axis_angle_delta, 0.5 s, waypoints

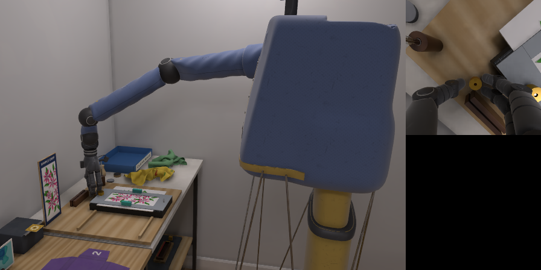R 923 -155 43, 1 0 -100, -79 62 0, 34, tips 0 -29 176, 15 27 178, -15 28 178. Base. Camera -33 1207 778, 28 -92 -27, -95 -30 2

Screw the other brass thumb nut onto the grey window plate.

position: 0.0 0.0 0.0; gripper: 1.7; thumb: 0.0 0.9 0.0; index: 0.0 -0.8 0.0; middle: 0.0 -1.0 -0.1
base: 0.0 0.0 0.0
